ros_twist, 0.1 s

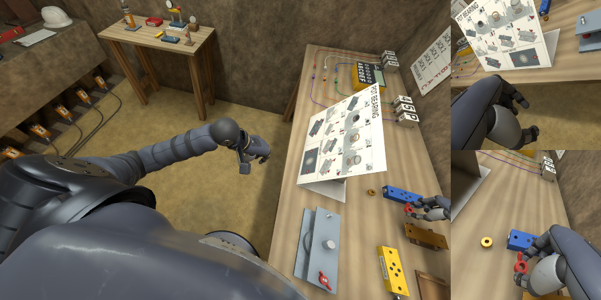R 518 -486 80, 4 24 -97, 99 -16 0, 8, tips 16 30 124, 17 60 126, 7 45 63, -10 43 56, -22 41 51. L 411 60 151, 0 0 -100, -68 74 0, 18, tips 15 -23 124, 15 -70 125, 6 -44 75, -10 -41 66, -22 -39 60. Base. Camera 113 30 677, 48 24 -84, 44 -90 0

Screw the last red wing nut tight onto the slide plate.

right_twist: {linear: {x: -0.212, y: -0.001, z: 0.051}, angular: {x: 0.03, y: 0.01, z: 0.44}}
right_gripper: {position: 0.000}
right_thumb: {thumb_x: 0.000, thumb_y: 0.000, thumb_z: 0.000}
right_index: {index_x: 0.000, index_y: 0.000, index_z: 0.000}
right_middle: {middle_x: 0.000, middle_y: 0.000, middle_z: 0.000}
right_ring: {ring_x: 0.000, ring_y: 0.000, ring_z: 0.000}
right_little: {little_x: 0.000, little_y: 0.000, little_z: 0.000}
left_twist: {linear: {x: 0.000, y: 0.000, z: 0.000}, angular: {x: 0.00, y: 0.00, z: 0.00}}
left_gripper: {position: 0.019}
left_thumb: {thumb_x: 0.000, thumb_y: 0.000, thumb_z: 0.000}
left_index: {index_x: 0.000, index_y: 0.000, index_z: 0.000}
left_middle: {middle_x: 0.000, middle_y: 0.000, middle_z: 0.000}
left_ring: {ring_x: 0.000, ring_y: 0.000, ring_z: 0.000}
left_little: {little_x: 0.000, little_y: 0.000, little_z: 0.000}
cmd_vel: {linear: {x: 0.000, y: 0.000}, angular: {z: 0.00}}
